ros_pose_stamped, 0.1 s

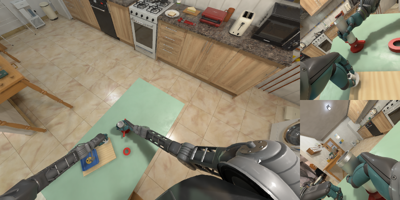R 479 112 920, 19 96 -20, 98 -19 0, 0, tips 16 41 121, 22 59 122, 5 50 123, -12 56 118. L 462 255 846, 2 1 -100, -50 86 0, 15, tips 16 -29 124, 24 -58 126, 6 -61 126, -10 -41 59. Base. Camera 214 -32 1739, 38 -23 -90, -51 -86 0
right_pose: {position: {x: 0.4788, y: 0.1116, z: 0.9196}, orientation: {x: -0.598, y: -0.491, z: -0.488, w: 0.404}}
right_gripper: {position: 0.0000}
right_thumb: {thumb_x: 0.0161, thumb_y: 0.0412, thumb_z: 0.1210}
right_index: {index_x: 0.0218, index_y: 0.0593, index_z: 0.1217}
right_middle: {middle_x: 0.0046, middle_y: 0.0495, middle_z: 0.1228}
right_ring: {ring_x: -0.0120, ring_y: 0.0562, ring_z: 0.1181}
left_pose: {position: {x: 0.4620, y: 0.2554, z: 0.8458}, orientation: {x: -0.261, y: 0.965, z: 0.001, w: 0.010}}
left_gripper: {position: 0.0150}
left_thumb: {thumb_x: 0.0157, thumb_y: -0.0293, thumb_z: 0.1242}
left_index: {index_x: 0.0245, index_y: -0.0580, index_z: 0.1256}
left_middle: {middle_x: 0.0063, middle_y: -0.0606, middle_z: 0.1259}
left_ring: {ring_x: -0.0098, ring_y: -0.0405, ring_z: 0.0588}
base: {forward: 0.0000, left: 0.0000, turn_left: 0.000}

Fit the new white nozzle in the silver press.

right_pose: {position: {x: 0.4792, y: 0.1121, z: 0.9198}, orientation: {x: -0.599, y: -0.493, z: -0.487, w: 0.402}}
right_thumb: {thumb_x: 0.0180, thumb_y: 0.0622, thumb_z: 0.1120}
right_index: {index_x: 0.0213, index_y: 0.0513, index_z: 0.1196}
right_middle: {middle_x: 0.0047, middle_y: 0.0449, middle_z: 0.1210}
right_ring: {ring_x: -0.0117, ring_y: 0.0529, ring_z: 0.1176}
left_pose: {position: {x: 0.4633, y: 0.2535, z: 0.8868}, orientation: {x: -0.261, y: 0.965, z: 0.001, w: 0.011}}
left_gripper: {position: 0.0006}
left_thumb: {thumb_x: 0.0163, thumb_y: -0.0412, thumb_z: 0.1210}
left_index: {index_x: 0.0230, index_y: -0.0516, index_z: 0.1235}
left_middle: {middle_x: 0.0060, middle_y: -0.0538, middle_z: 0.1233}
left_ring: {ring_x: -0.0098, ring_y: -0.0413, ring_z: 0.0572}
base: {forward: 0.0001, left: 0.0000, turn_left: 0.000}
